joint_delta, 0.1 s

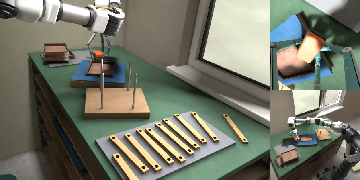R joints 62 61 -48 66 -109 105 -114, 534 -509 859, -17 0 -99, 37 -93 -7, 35, tips 0 -43 199, 5 13 194, -4 13 194. Torso joints 324. Base. Camera -731 -482 1290, 88 -17 -44, -15 -99 8

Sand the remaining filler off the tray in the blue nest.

R513471509470475512489485t500535492i492479493m509476492 T501 B500500500
